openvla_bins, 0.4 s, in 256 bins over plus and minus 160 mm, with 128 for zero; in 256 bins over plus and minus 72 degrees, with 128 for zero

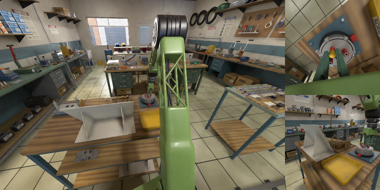R 88 -9 998, 0 85 53, -19 52 -83, 20. Base. Head -22 32. Camera 623, 0 -84 -54

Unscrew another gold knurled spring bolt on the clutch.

129 128 128 128 75 94 0 128 128 128 128 128
